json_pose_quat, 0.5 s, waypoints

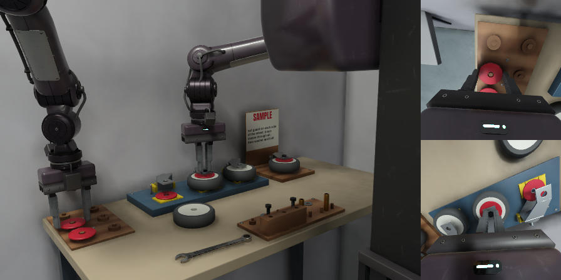R 487 81 920, 0 0 -100, 13 99 0, 11. L 426 435 867, 0 0 -100, 17 -99 0, 55. Base. Camera -447 506 1202, 88 -42 -20, -44 -90 -3
{"right": {"position": [0.487, 0.081, 0.920], "rotation": [0.001, 0.068, 0.998, 0.000], "gripper": 0.011}, "left": {"position": [0.426, 0.435, 0.867], "rotation": [0.002, 0.996, 0.086, 0.000], "gripper": 0.055}, "base": [0.000, 0.000, 0.000]}

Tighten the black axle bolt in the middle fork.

{"right": {"position": [0.487, 0.080, 0.920], "rotation": [0.001, 0.077, 0.997, -0.001], "gripper": 0.026}, "left": {"position": [0.427, 0.434, 0.867], "gripper": 0.050}}
